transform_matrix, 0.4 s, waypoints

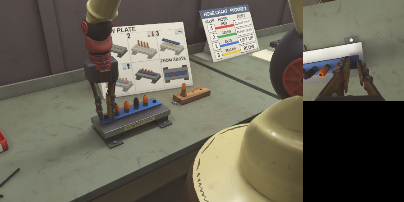R 574 -111 950, 1 -1 -100, 46 89 0, 20. Base. Camera 34 384 1392, 51 -71 -49, -81 -58 0
matrix: -0.885 0.465 0.007 0.574 0.465 0.885 -0.005 -0.111 -0.008 -0.002 -1.000 0.950; gripper: 0.020
base: 0.000 0.000 0.000

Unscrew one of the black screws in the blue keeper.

matrix: -0.414 0.910 0.000 0.576 0.910 0.414 -0.009 -0.107 -0.008 -0.003 -1.000 0.960
